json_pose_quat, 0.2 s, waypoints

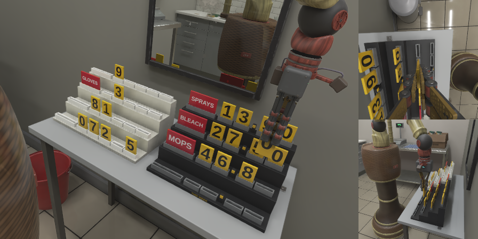R 680 -224 975, 0 2 -100, -96 -27 0, 5. Base. Camera 131 -399 1272, 65 58 -49, 71 -69 13
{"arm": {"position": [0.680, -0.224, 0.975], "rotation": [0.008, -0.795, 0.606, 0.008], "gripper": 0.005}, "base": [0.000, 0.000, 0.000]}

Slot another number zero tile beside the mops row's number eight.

{"arm": {"position": [0.691, -0.255, 0.910], "rotation": [0.001, -0.795, 0.607, 0.004], "gripper": 0.001}, "base": [0.000, -0.001, 0.000]}
